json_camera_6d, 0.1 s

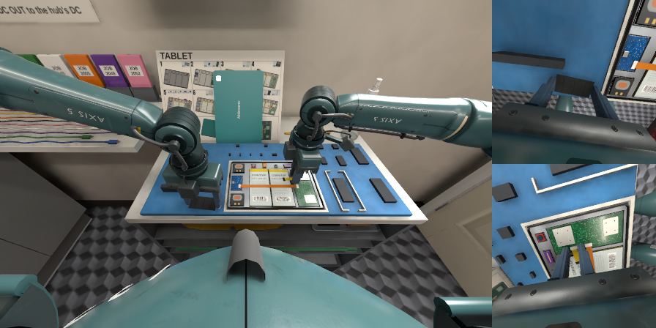R 139 33 466, 1 69 72, 0 72 -69, 17. L -109 93 415, 0 70 71, 99 8 -8, 67. Base. Head 0 46. Camera 389, 0 -70 -72
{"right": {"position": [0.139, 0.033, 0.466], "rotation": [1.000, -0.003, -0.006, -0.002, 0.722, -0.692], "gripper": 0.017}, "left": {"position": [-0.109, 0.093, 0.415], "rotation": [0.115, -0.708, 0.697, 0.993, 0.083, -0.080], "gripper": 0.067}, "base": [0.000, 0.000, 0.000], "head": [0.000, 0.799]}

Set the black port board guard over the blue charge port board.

{"right": {"position": [0.139, 0.034, 0.467], "rotation": [1.000, -0.003, -0.006, -0.002, 0.716, -0.698], "gripper": 0.017}, "left": {"position": [-0.108, 0.093, 0.415], "rotation": [0.115, -0.708, 0.697, 0.993, 0.083, -0.081], "gripper": 0.059}, "base": [0.000, 0.000, 0.000], "head": [0.001, 0.798]}
